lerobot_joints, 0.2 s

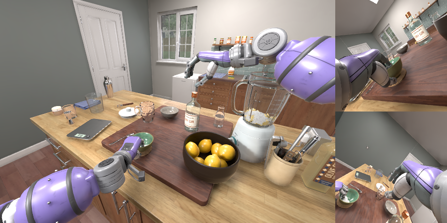R joints 118 40 -71 76 114 -46 -24, 634 -72 377, 33 46 -83, 47 68 56, 34, tips 15 22 125, 21 71 125, 4 71 125, -12 72 122. L joints 65 46 -63 113 -9 -57 74, 596 141 71, 59 -4 -81, -81 6 -59, 20, tips 15 -29 124, 22 -64 125, 3 -64 125, -12 -69 122. Torso joints 469. Head 2 26. Camera 160 3 478, 90 3 -44, 4 -100 0
{"right_j1.pos": 117.8, "right_j2.pos": 40.5, "right_j3.pos": -70.9, "right_j4.pos": 76.3, "right_j5.pos": 113.8, "right_j6.pos": -46.2, "right_j7.pos": -24.0, "right_grip.pos": 35, "right_thumb_x.pos": 14.8, "right_thumb_y.pos": 22.4, "right_thumb_z.pos": 124.6, "right_index_x.pos": 21.1, "right_index_y.pos": 71.2, "right_index_z.pos": 125.2, "right_middle_x.pos": 4.1, "right_middle_y.pos": 71.5, "right_middle_z.pos": 125.3, "right_ring_x.pos": -12.3, "right_ring_y.pos": 71.9, "right_ring_z.pos": 121.7, "left_j1.pos": 65.0, "left_j2.pos": 46.3, "left_j3.pos": -62.6, "left_j4.pos": 112.6, "left_j5.pos": -8.5, "left_j6.pos": -56.6, "left_j7.pos": 74.2, "left_grip.pos": 21, "left_thumb_x.pos": 15.4, "left_thumb_y.pos": -29.1, "left_thumb_z.pos": 123.9, "left_index_x.pos": 21.6, "left_index_y.pos": -64.5, "left_index_z.pos": 124.8, "left_middle_x.pos": 3.5, "left_middle_y.pos": -63.5, "left_middle_z.pos": 125.0, "left_ring_x.pos": -12.1, "left_ring_y.pos": -69.0, "left_ring_z.pos": 121.6, "t1.pos": 468.6, "pan.pos": 2.0, "tilt.pos": 26.1}

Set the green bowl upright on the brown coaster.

{"right_j1.pos": 117.8, "right_j2.pos": 40.5, "right_j3.pos": -70.9, "right_j4.pos": 76.3, "right_j5.pos": 113.8, "right_j6.pos": -46.2, "right_j7.pos": -24.0, "right_grip.pos": 35, "right_thumb_x.pos": 15.0, "right_thumb_y.pos": 22.6, "right_thumb_z.pos": 124.6, "right_index_x.pos": 21.1, "right_index_y.pos": 70.8, "right_index_z.pos": 125.2, "right_middle_x.pos": 4.2, "right_middle_y.pos": 71.2, "right_middle_z.pos": 125.3, "right_ring_x.pos": -12.3, "right_ring_y.pos": 71.5, "right_ring_z.pos": 121.6, "left_j1.pos": 65.2, "left_j2.pos": 46.6, "left_j3.pos": -62.5, "left_j4.pos": 113.3, "left_j5.pos": -8.0, "left_j6.pos": -57.1, "left_j7.pos": 73.9, "left_grip.pos": 24, "left_thumb_x.pos": 15.5, "left_thumb_y.pos": -27.9, "left_thumb_z.pos": 123.9, "left_index_x.pos": 20.7, "left_index_y.pos": -66.0, "left_index_z.pos": 124.9, "left_middle_x.pos": 3.5, "left_middle_y.pos": -66.4, "left_middle_z.pos": 125.0, "left_ring_x.pos": -12.1, "left_ring_y.pos": -68.3, "left_ring_z.pos": 121.8, "t1.pos": 468.6, "pan.pos": 1.9, "tilt.pos": 26.1}
